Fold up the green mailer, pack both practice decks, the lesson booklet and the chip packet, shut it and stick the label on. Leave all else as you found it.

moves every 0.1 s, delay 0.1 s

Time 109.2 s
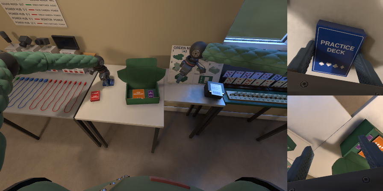C551 R559639400481598508441495419080e666563316 L422688440514599500495500600066e361570342 E500550

L500476499
R499498499 L500456499e497483500
L500442497500498500500e494475499
L503433492500488500500e489468494
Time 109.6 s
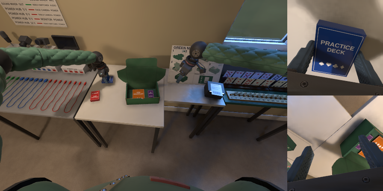C551 R559639400481598508441495419080e666563315 L422676439514599501494500600066e358565340 E500550

Re495502506 L508438483500477500500e488468492
Re495502506 L515456469500470500500e488473491
L523476455500467500500e489480490
L527489446500465499500e491486492
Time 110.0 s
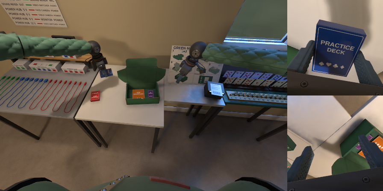C551 R559639400481598508441495419080e666563316 L427655430512599506461499592066e350550335 E500550

L528497444499466499500e496492496
L530499445499466499500e496503497
L533503443499465500500e494529496
Re495503506 L539497455500465500500e504531504
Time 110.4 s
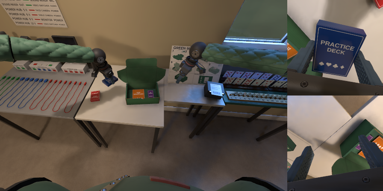C551 R559640400481598508441495419080e665564316 L441654405508599512418499557066e343549329 E500550

L549498465500464500500
L559493483500464500500
L564492497500464500500e552507542
L566494507500472500500e559508543
